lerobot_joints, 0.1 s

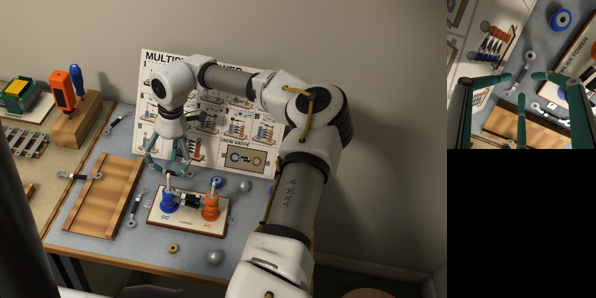R joints 112 15 -118 79 -69 69 57, 586 27 40, 0 2 -100, -100 2 0, 44, tips 0 -28 200, 25 14 200, -24 14 200. Torso joints 268. Base. Camera -75 -163 870, 67 5 -74, 17 -98 9
{"j1.pos": 111.8, "j2.pos": 15.5, "j3.pos": -118.2, "j4.pos": 78.7, "j5.pos": -69.2, "j6.pos": 69.5, "j7.pos": 56.7, "grip.pos": 25, "thumb_x.pos": 0.0, "thumb_y.pos": -28.2, "thumb_z.pos": 200.0, "index_x.pos": 24.8, "index_y.pos": 14.0, "index_z.pos": 199.8, "middle_x.pos": -24.4, "middle_y.pos": 14.4, "middle_z.pos": 199.7, "t1.pos": 268.5, "forward.pos": 0.0, "left.pos": 0.0, "turn_left.pos": 0.0}

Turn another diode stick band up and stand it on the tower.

{"j1.pos": 110.6, "j2.pos": 15.1, "j3.pos": -118.6, "j4.pos": 78.3, "j5.pos": -69.8, "j6.pos": 68.5, "j7.pos": 56.7, "grip.pos": 19, "thumb_x.pos": 0.0, "thumb_y.pos": -22.2, "thumb_z.pos": 200.0, "index_x.pos": 19.8, "index_y.pos": 11.0, "index_z.pos": 199.8, "middle_x.pos": -19.4, "middle_y.pos": 11.4, "middle_z.pos": 199.7, "t1.pos": 268.4, "forward.pos": 0.2, "left.pos": -0.2, "turn_left.pos": 0.0}
